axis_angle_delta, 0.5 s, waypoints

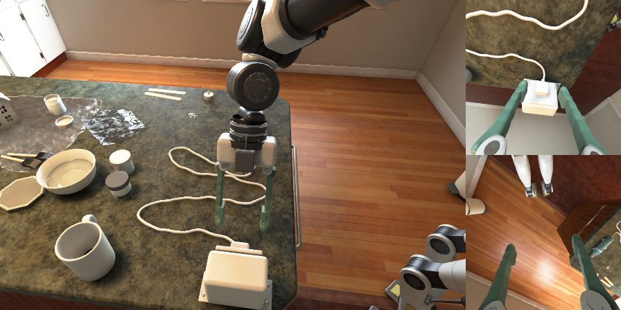R 355 7 410, 0 0 -100, 0 100 0, 124. L 405 670 104, -29 28 -91, -72 -70 1, 70. Camera 185 864 556, 57 -44 -70, -61 -79 0

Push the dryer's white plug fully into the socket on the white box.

right position: 0.0 -0.1 0.0
left position: 1.1 -1.2 6.3; rotation: -0.55 0.75 0.35 0.2
